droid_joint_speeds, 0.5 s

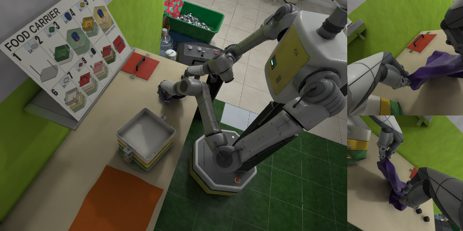R joints 18 23 -58 128 -13 -106 72, 470 -98 962, 6 -1 -100, 98 -21 6, 0, tips 16 36 135, 25 50 134, 6 54 136, -11 51 132. L joints 34 28 -55 112 20 -69 38, 590 9 964, 7 -5 -100, -81 58 -9, 0, tips 17 -41 136, 24 -53 135, 6 -52 135, -11 -51 131. Torso joints 862. Base. Camera 616 692 1817, -7 -55 -83, -99 -7 14

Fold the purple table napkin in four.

[0.16, 0.11, 0.12, 0.23, -0.14, -0.18, -0.09, 1.00, 0.000, 0.000, 0.000, 0.000, 0.000, 0.000, -0.001, -0.002, 0.000, 0.000, 0.000, 0.000, 0.17, -0.01, 0.14, 0.03, 0.06, 0.11, -0.05, 1.00, 0.000, 0.000, 0.000, 0.000, 0.000, 0.000, 0.000, 0.000, 0.000, 0.000, 0.000, 0.000, 0.001, 0.000, 0.000, 0.000]
